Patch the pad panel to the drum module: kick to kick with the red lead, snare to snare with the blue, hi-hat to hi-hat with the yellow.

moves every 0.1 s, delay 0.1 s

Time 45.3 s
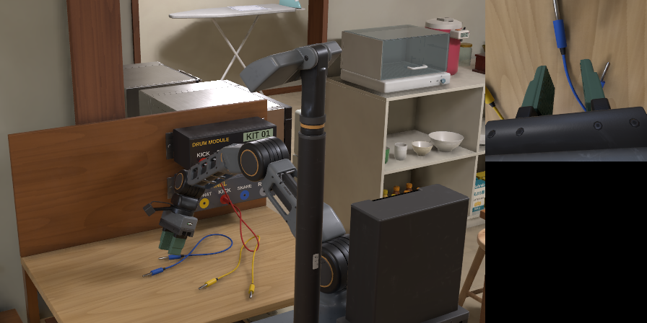C519 R448732739470592475435499576034e511648693

R486511485493501508500
R485513484493501509500
R488516487494501507500
R493517492496501504500
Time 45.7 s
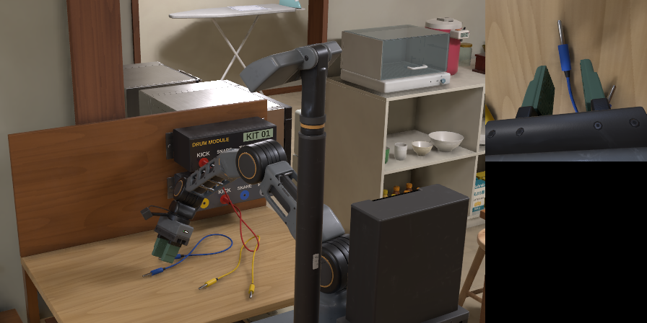C519 R442736733460586467436500577034e510651694

R497513497498500502500
R499509499499500501500
R499504500
hold
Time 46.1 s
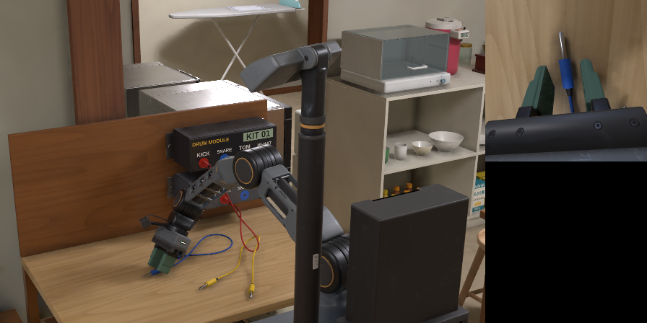C519 R440742731457583464436500577034e508654695

R500501500
R500501500500500500466
hold
hold
hold
